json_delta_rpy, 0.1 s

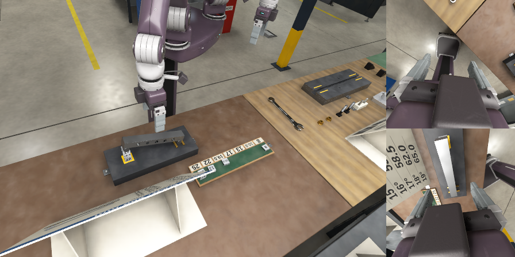R 227 -566 206, 0 -1 -100, -85 53 -1, 94. L 350 3 294, 0 0 -100, 0 -100 0, 94. Base. Camera 538 -946 700, -27 61 -74, 86 50 9

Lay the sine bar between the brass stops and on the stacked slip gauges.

{"right": {"position": {"x": -0.5, "y": 0.3, "z": 0.7}}, "left": {"position": {"x": -0.1, "y": -0.3, "z": 0.0}}}
